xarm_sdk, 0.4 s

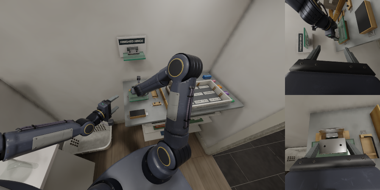R 565 -284 72, 65 -22 -72, -32 -95 0, 90. L 447 -76 173, 52 -81 -28, -15 24 -96, 80. Base. Head -29 48. Camera 42 -39 655, 58 -33 -74, -49 -87 0
right.set_servo_cartesian([564.6, -283.8, 71.7, -180.0, -43.6, -19.0])
right.set_gripper_position(692)
left.set_servo_cartesian([446.6, -75.8, 172.6, -106.5, 0.2, -147.3])
left.set_gripper_position(616)
base.move(0.0, 0.0, 0.0)
head.move(-29.2, 47.8)

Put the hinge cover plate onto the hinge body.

right.set_servo_cartesian([565.1, -283.5, 69.8, -180.0, -43.7, -18.9])
right.set_gripper_position(615)
left.set_servo_cartesian([446.6, -75.7, 172.6, -106.5, 0.2, -147.3])
base.move(0.1, 0.1, 0.0)
